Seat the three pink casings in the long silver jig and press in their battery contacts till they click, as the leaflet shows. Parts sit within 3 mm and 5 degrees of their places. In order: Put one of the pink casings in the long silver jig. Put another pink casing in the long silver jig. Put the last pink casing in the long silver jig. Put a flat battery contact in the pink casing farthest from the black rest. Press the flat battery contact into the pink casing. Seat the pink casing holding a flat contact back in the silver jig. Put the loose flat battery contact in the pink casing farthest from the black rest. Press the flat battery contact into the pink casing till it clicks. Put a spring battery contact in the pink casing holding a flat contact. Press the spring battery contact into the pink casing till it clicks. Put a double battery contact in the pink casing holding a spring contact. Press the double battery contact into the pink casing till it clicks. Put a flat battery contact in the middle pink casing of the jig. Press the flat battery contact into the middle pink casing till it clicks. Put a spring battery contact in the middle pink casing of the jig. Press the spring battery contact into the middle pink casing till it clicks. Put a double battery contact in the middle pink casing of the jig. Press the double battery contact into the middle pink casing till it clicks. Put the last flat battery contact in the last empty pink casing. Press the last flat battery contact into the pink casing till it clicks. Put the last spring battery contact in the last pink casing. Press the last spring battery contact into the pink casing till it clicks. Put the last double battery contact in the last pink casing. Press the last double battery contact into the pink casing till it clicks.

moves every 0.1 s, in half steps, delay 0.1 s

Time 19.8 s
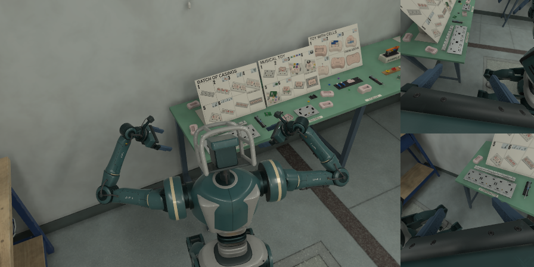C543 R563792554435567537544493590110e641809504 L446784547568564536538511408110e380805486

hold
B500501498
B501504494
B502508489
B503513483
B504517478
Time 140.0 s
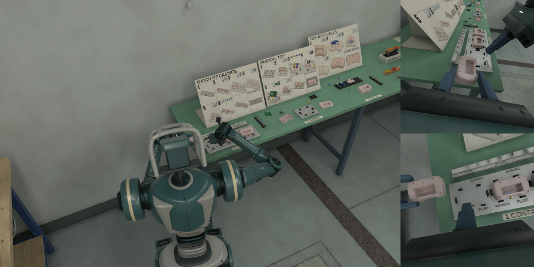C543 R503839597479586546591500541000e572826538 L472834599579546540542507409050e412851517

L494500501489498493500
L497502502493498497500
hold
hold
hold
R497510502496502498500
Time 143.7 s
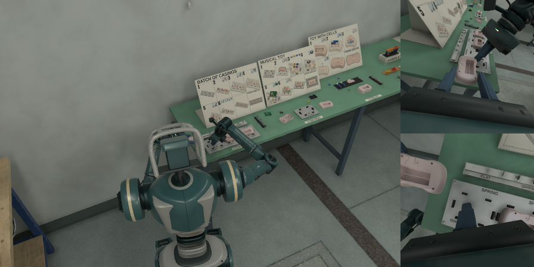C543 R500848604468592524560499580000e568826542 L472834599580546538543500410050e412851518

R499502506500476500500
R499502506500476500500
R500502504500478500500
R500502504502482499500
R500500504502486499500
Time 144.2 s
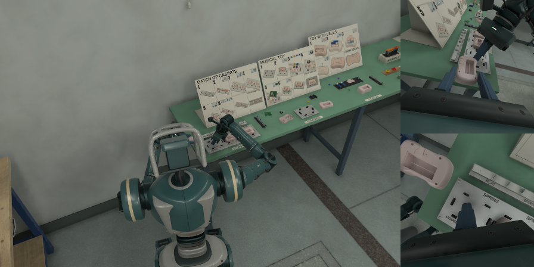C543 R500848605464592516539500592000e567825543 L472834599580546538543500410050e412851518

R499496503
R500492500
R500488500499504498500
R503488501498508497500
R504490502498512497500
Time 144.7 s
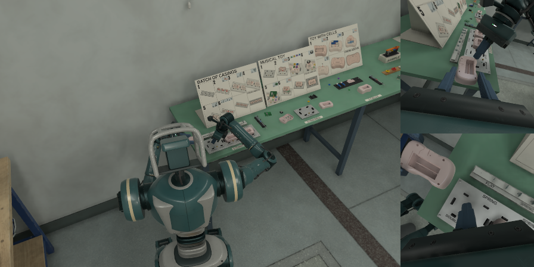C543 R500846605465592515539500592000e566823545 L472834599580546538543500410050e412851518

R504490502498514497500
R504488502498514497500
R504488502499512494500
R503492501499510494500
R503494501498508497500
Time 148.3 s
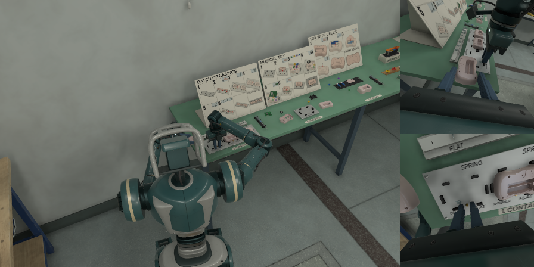C543 R506849598504600496591497541014e561808554 L472834599580546538543500410050e412851518

R494502513
R494502513
R494502513
hold
hold
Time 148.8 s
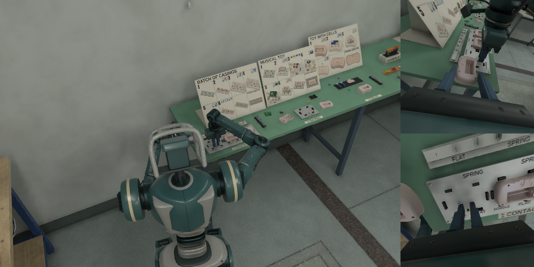C543 R504849601504600496591498541014e559808556 L472834599580546538543500410050e412851518

R499502503
hold
hold
R502498499
R502494499
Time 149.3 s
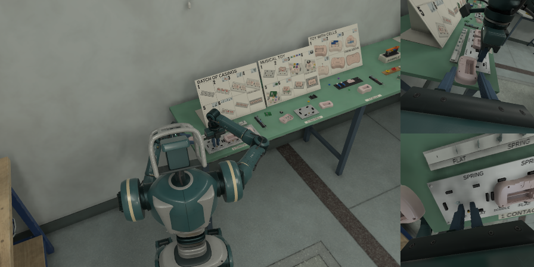C543 R504849601504600496591498541014e559808556 L472834599580546538543500410050e412851518

R502494499500510500500e504488500
R502494499500522500500e504480502
R500496500502532499500
R500496500502536499500
R499496498502536499500
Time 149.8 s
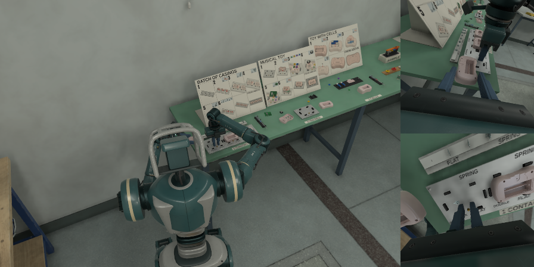C543 R504848601504600496597497523014e560805556 L472834599580546538543500410050e412851518

R500496500503538501500
R500496500501538502500
R500496500500536500500
R498496501502536499500
R498498501502538499500
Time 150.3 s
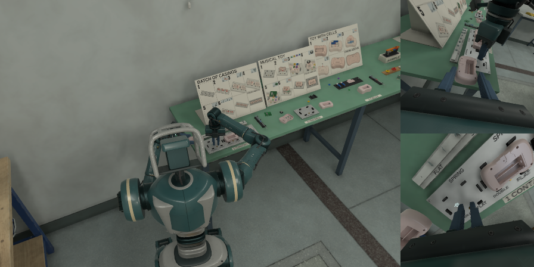C543 R505847601503600496600497492014e560806556 L472834599580546538543500410050e412851518

R498500501502538499500
R497500502502536499500
R495498503503536501500
R495500503501538502500
R497500502500538500500
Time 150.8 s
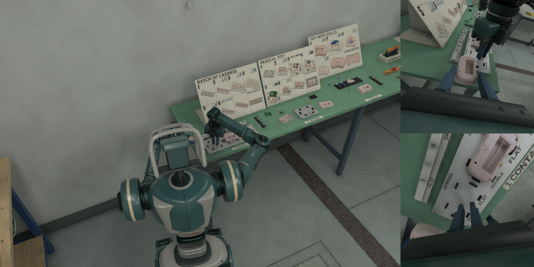C543 R504846602502600498589498454014e559806556 L472834599580546538543500410050e412851518

R497500502502536499500
R497500502502536499500
R497500502500536500500
R498500504500536500500
R496500505503538501500
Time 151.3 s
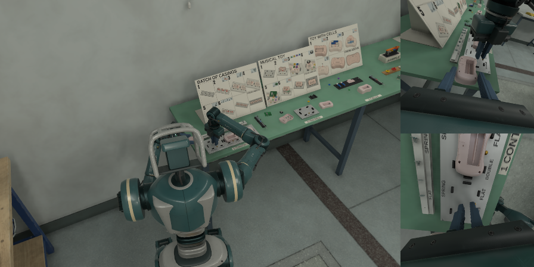C543 R503846602501600498567498426014e559807556 L472834599580546538543500410050e412851518

R495500503503538501500
R497500502502536499500
R497500502502534499500
R497500502502532499500
R498500501500526500500
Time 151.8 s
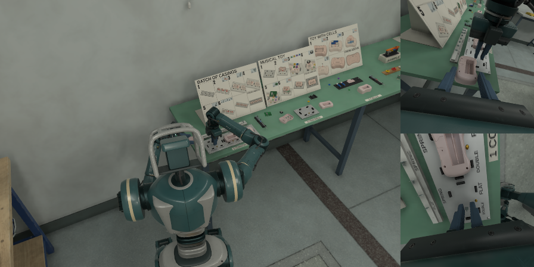C543 R502846603501600500540499409014e558808556 L472834599580546538543500410050e412851518

R498500501500518500500
hold
R500500500
hold
hold
R501508502502498499500
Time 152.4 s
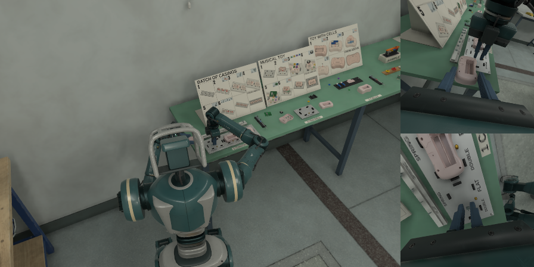C543 R501846603501600500527500404014e558808556 L472834599580546538543500410050e412851518

R501516502501496497500
R503516501
R500512500
hold
hold
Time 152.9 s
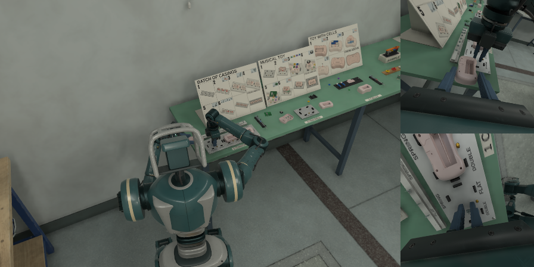C543 R502849604502600500529500404014e557809556 L472834599580546538543500410050e412851518

hold
hold
R500502500500500500497
hold
R500502500500500500497
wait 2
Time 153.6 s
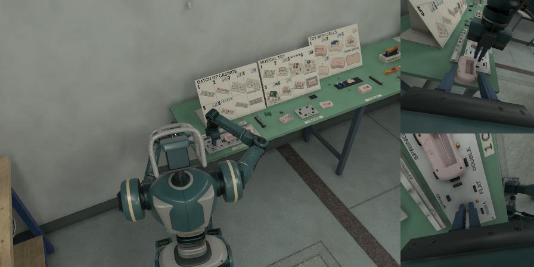C543 R502849604502600501529500404009e557809556 L472834599580546538543500410050e412851518

hold
hold
R502502499500500500496
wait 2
R500502500500500500508
R500500500
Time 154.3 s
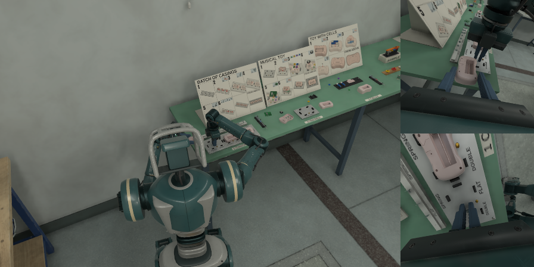C543 R502849604502600501529500404008e558809556 L472834599580546538543500410050e412851518

R500496500
R501488502
R501482502
R500484500
hold
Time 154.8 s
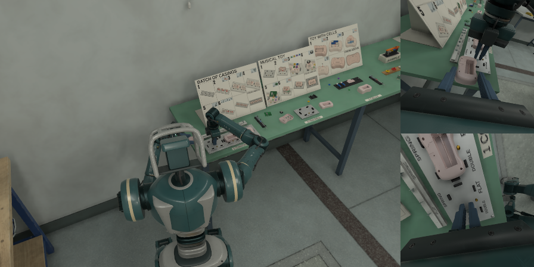C543 R502846604502600501529500404009e558808556 L472834599580546538543500410050e412851518

hold
hold
R501496502503492498500
R502492503507484496500
R505488504510478496500
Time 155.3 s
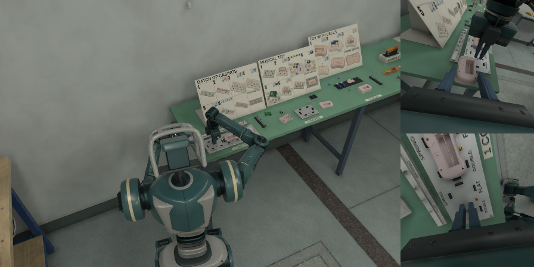C543 R502845604503600503535502406009e558807556 L472834599580546538543500410050e412851518

R506486506511472495500
R506486506516468495500
R504484507516466495500
R504484507515466493500
R504484507515466493500
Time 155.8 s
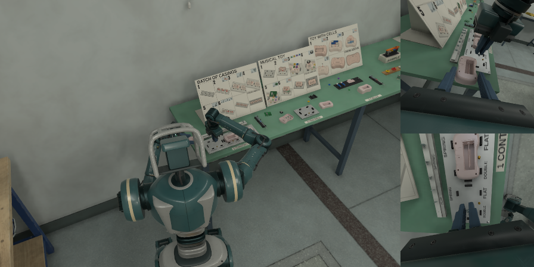C543 R503841605505599516558510419009e561806555 L472834599580546538543500410050e412851518

R504484507516468495500
R506484506514468496500
R506484506515466493500
R507484503515466493500
R508486502516468495500
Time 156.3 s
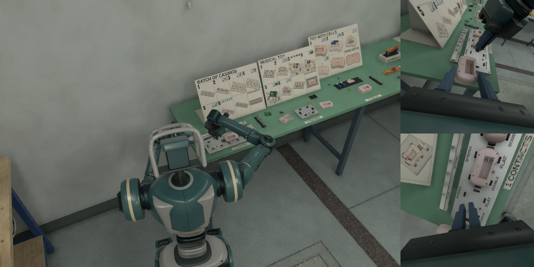C543 R505837607503595532581516444009e565803553 L472834599580546538543500410050e412851518

R511488503514468496500
R511488503513466494500
R510488501515466493500
R510488501516468495500
R510488501516468495497
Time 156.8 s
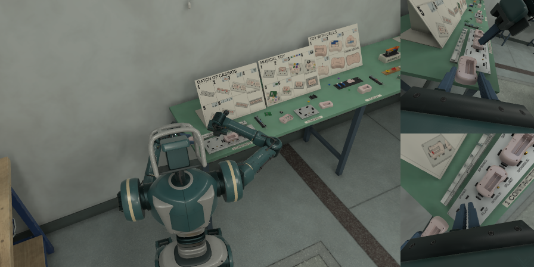C543 R507833608496589545595516475006e572802547 L472834599580546538543500410050e412851518

R510486501515466493500
R507488500511474495500
R503494501506488499500
hold
hold
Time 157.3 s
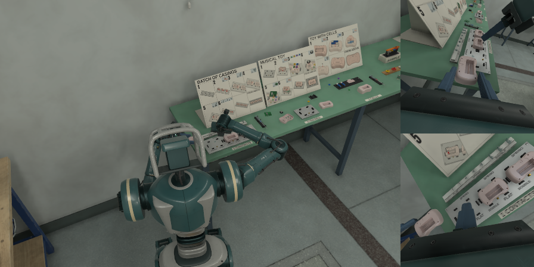C543 R509831608489585552599514498000e578801542 L472834599580546538543500410050e412851518

R497504499494506501514
R496510500488512500500
R491516501481518500500
R490520499477522500500
R490522499475524501500
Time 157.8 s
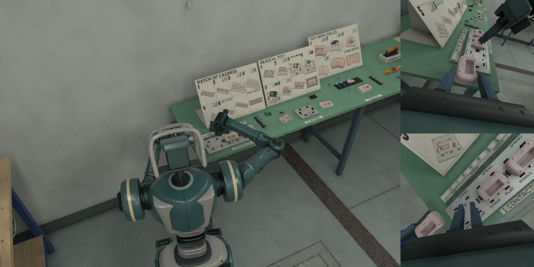C543 R508834608495591541598513483014e573802547 L472834599580546538543500410050e412851518

R487522498473526503500
R487522498473526503500
R487522498473526503500
R487522498472526501500
R487520498474524500500
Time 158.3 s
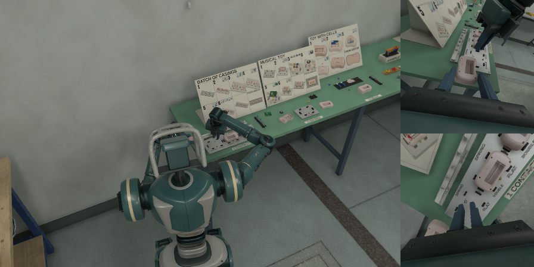C543 R504840607500599517590508457014e563804554 L472834599580546538543500410050e412851518

R487518498475524501500
R488520500478522502500
R491524501484516501500
R496526500491508501500
R499518498
